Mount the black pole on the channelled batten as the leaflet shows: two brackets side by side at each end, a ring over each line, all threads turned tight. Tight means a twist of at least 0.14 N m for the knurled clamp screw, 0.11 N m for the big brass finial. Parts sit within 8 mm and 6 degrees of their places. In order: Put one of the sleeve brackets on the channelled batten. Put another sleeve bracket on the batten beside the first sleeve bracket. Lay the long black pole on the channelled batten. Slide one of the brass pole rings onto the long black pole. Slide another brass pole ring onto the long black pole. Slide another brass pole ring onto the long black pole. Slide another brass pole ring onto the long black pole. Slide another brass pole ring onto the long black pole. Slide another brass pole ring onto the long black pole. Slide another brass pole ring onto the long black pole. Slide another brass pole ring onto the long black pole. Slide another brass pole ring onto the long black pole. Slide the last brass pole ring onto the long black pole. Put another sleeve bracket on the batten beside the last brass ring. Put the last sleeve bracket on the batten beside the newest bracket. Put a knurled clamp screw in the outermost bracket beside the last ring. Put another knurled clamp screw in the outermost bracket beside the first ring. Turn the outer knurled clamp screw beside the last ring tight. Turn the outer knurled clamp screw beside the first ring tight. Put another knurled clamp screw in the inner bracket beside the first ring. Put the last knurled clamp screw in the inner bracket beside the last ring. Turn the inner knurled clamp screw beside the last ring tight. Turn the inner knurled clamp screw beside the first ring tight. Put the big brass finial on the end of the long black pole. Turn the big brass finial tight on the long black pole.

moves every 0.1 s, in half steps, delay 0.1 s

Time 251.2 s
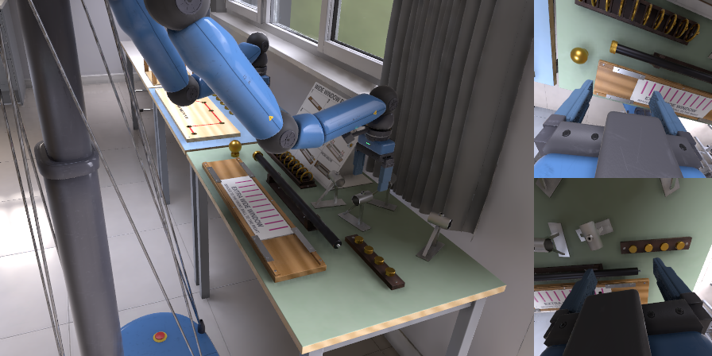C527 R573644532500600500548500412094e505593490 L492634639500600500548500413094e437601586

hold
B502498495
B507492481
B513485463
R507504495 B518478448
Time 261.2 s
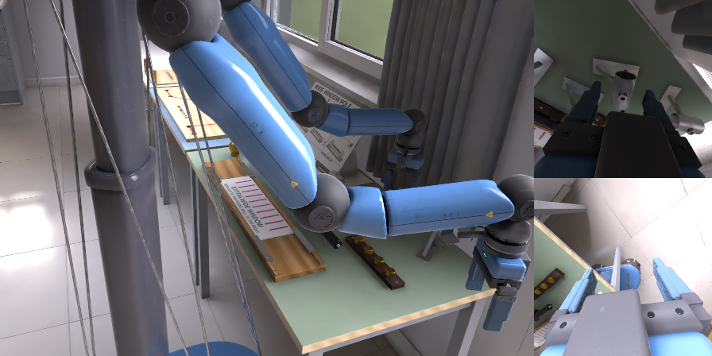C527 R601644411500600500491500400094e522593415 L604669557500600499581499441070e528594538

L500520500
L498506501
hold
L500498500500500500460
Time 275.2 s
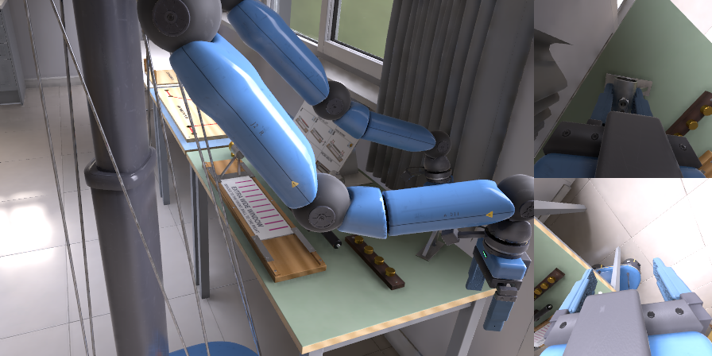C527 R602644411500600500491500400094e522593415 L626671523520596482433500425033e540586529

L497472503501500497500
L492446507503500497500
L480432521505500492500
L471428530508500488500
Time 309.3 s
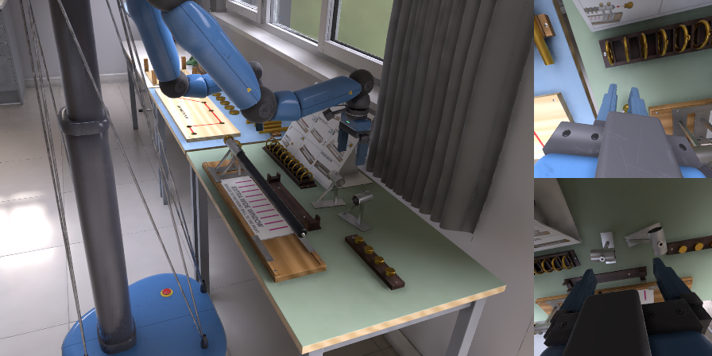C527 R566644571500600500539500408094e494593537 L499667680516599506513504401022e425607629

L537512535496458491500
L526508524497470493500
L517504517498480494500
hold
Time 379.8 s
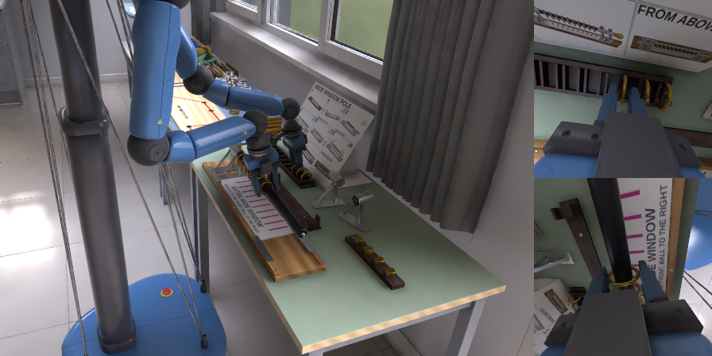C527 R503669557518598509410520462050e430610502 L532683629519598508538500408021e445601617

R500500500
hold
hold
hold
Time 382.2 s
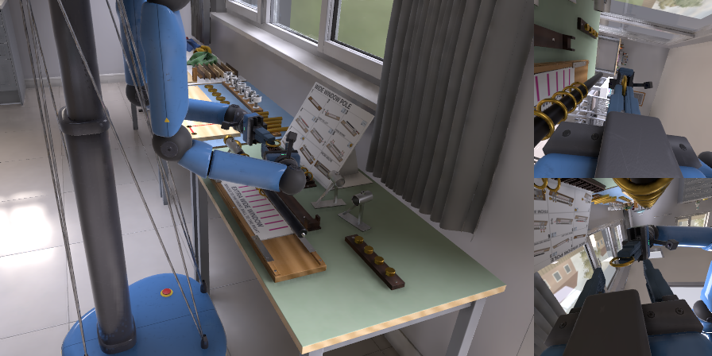C527 R508639573483501598402500483064e443611513 L505639583557502418500400498005e399611612

hold
hold
hold
hold
R492502523501498502500
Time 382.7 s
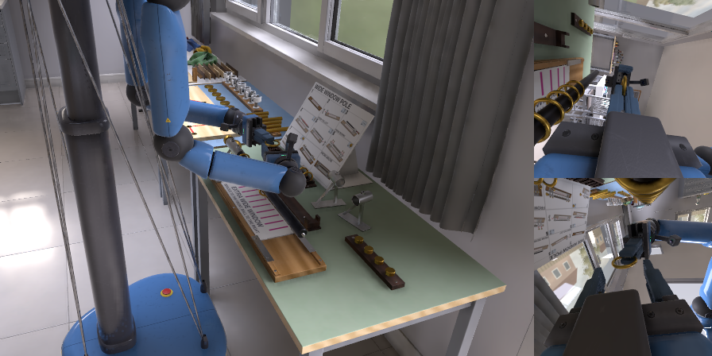C527 R508638573483501598402500483064e443611513 L505639583556500417500400500005e399611612

R486502542
R488502546
R492500540502500499481
R494500524
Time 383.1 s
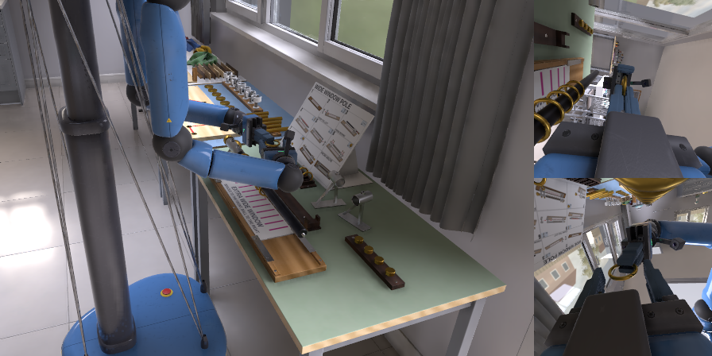C527 R505639582481500598402500481064e442611513 L505639583556500417500400500005e399611612

R498500507500502500500
hold
hold
hold
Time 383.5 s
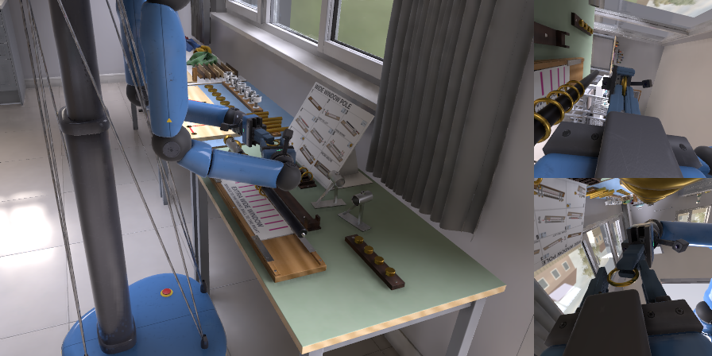C527 R505639583483500598402500483051e442611513 L505639583556500417500400500005e399611612

L503500501500498500516
hold
R498498501500498500493
R497498499500500500504
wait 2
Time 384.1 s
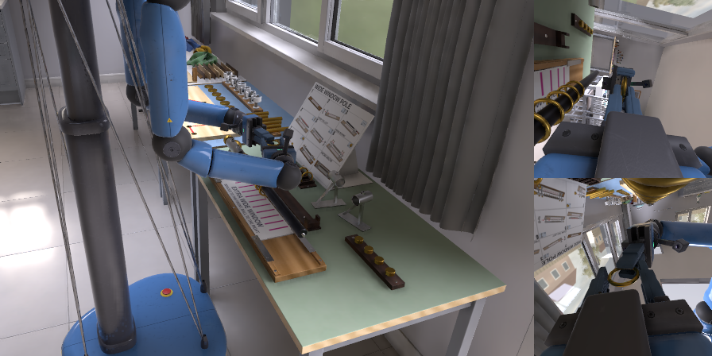C527 R505639583482500598402500482050e441611513 L505639583557500418500400500021e399611612

R503500497 L497500503
R508500476 L490502519503500503500
R515500451497500497500 L485506534508500503500
R532502428489502494500 L497514537520500507500
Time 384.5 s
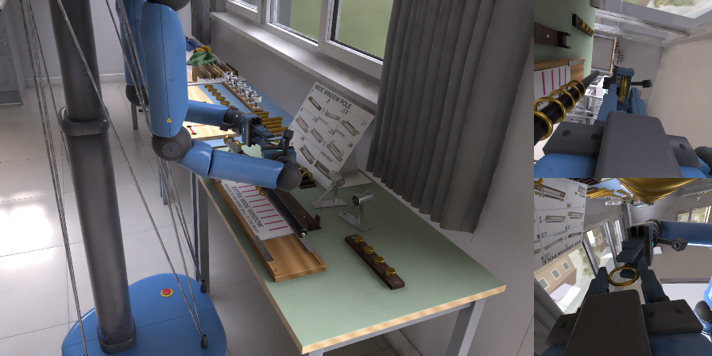C527 R506639580483500598402500483050e442611513 L504639586557502418501400498021e398611611

R548504413484504491500 L517526532533500513500
R558506405476504488500 L536538533548500520500
R561508403466504485500 L550550541561500526500
R562512401460504481500 L555556549569500529500
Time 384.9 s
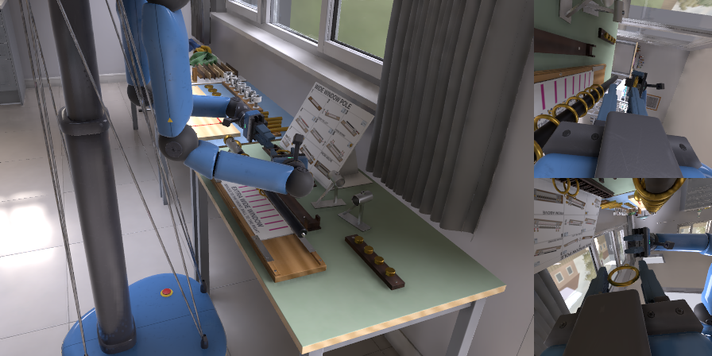C527 R517640561486516598401506485050e449611513 L508646594554532422513406470021e404611613

R560514400458504480500 L555556554572500530500
R557514399453504479500 L552552557574500529500
R556516395451504478500 L550552558574500529500
R554520391446504478500 L548548559571500528500
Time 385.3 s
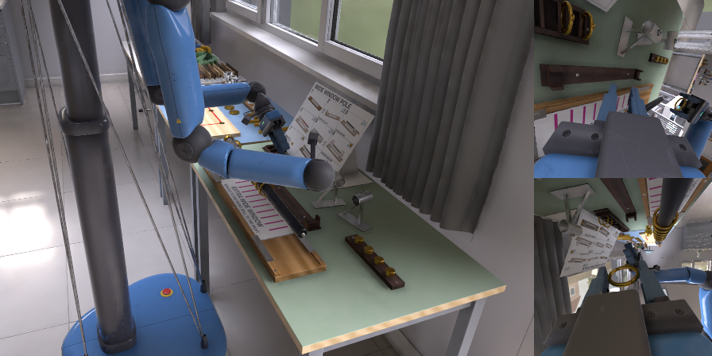C527 R530643539494547588402516485050e458610509 L520658605542578452530439427021e420610616

R551524388444502477500 L546542557568500527500
R548526385440502478500 L541534551561500524500
R543528385438502477500 L533526541548500520500
R529534392440500478500 L520518529533500513500
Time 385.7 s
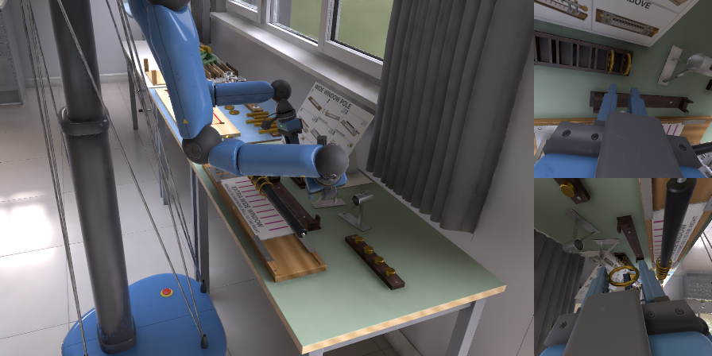C527 R540649514506579561405524478050e463609507 L530667617524597494538485409021e438604615

R515540404443498481500 L512510519523500508500
R494544423449498485500 L504504509512500504500
R478548442457498489500 L501500502
R459556466466498494500
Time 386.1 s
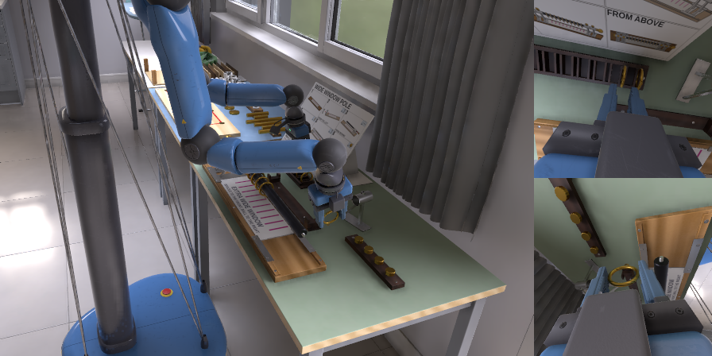C527 R542658496516595527409525467050e457610509 L533669620519598508538500408021e442603614

R445558485475498497500
R450548493484498498500
R465532498489500500500
R481516501
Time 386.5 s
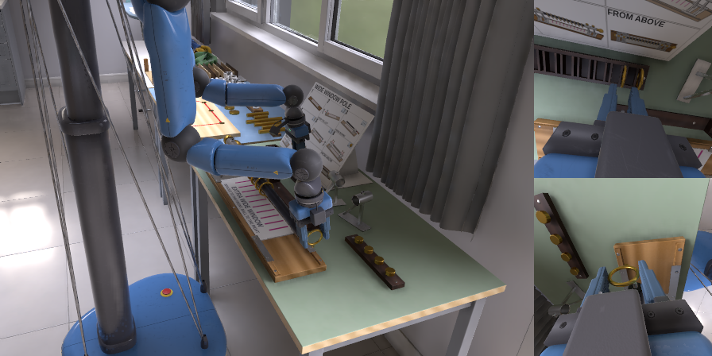C527 R532669492519598511410522462050e445611513 L533669620519598508538500408021e442603614

hold
hold
hold
R493498516
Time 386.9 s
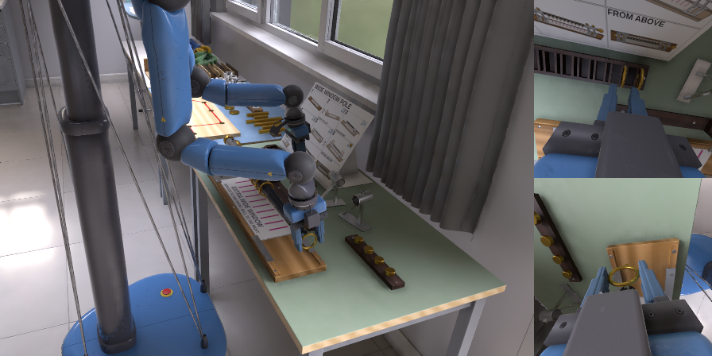C527 R530670492518598510410521462050e445611513 L533669620519598508538500408021e442603614

R484496532
R481496544
R479496551
R472496567
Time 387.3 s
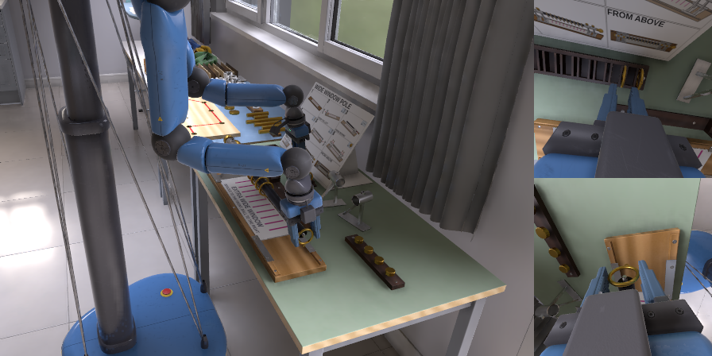C527 R527670500518598510410520462050e439611515 L533669620519598508538500408021e442603614

R465498582
R461498594
R459496604 L500502500
R454496608 L503520501
